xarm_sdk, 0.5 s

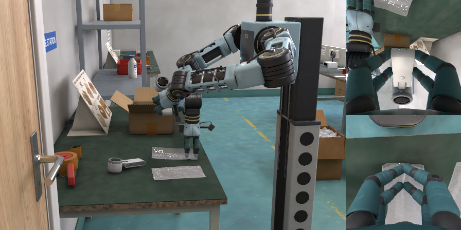R 337 31 766, 2 0 -100, 4 100 0, 0, tips 17 -5 130, 19 6 130, -19 7 132, -19 -7 131. L 444 144 987, 17 -83 -53, 98 20 -1, 30, tips 18 23 130, 19 -24 131, -19 -25 131, -19 22 131. Base. Camera 540 1588 1328, -8 -97 -25, -100 8 -1
right.set_servo_cartesian([337.0, 31.0, 766.3, -179.8, 1.0, 178.0])
right.set_gripper_position(0)
right.move_thumb(16.5, -5.3, 130.3)
right.move_index(18.6, 5.8, 130.5)
right.move_middle(-18.6, 6.5, 131.5)
right.move_ring(-18.6, -7.3, 131.5)
left.set_servo_cartesian([444.4, 144.3, 987.5, -179.1, 57.7, 102.4])
left.set_gripper_position(232)
left.move_thumb(18.2, 22.6, 129.9)
left.move_index(18.6, -24.1, 130.5)
left.move_middle(-18.6, -24.7, 130.9)
left.move_ring(-18.6, 22.0, 130.5)
base.move(0.0, 0.0, 0.0)

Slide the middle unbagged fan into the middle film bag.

right.set_servo_cartesian([338.5, 30.7, 820.5, -180.1, 0.7, 177.7])
right.move_thumb(19.1, 10.6, 122.4)
right.move_index(18.6, -17.8, 116.7)
right.move_middle(-18.6, -19.3, 116.1)
right.move_ring(-18.6, 19.0, 116.1)
left.set_servo_cartesian([444.3, 144.3, 988.0, -179.1, 57.8, 102.4])
left.set_gripper_position(120)
left.move_thumb(18.1, -5.7, 117.8)
left.move_index(19.6, 21.6, 100.7)
left.move_middle(-18.6, 22.1, 100.9)
left.move_ring(-18.6, -22.4, 102.1)
base.move(0.1, -0.1, 0.0)
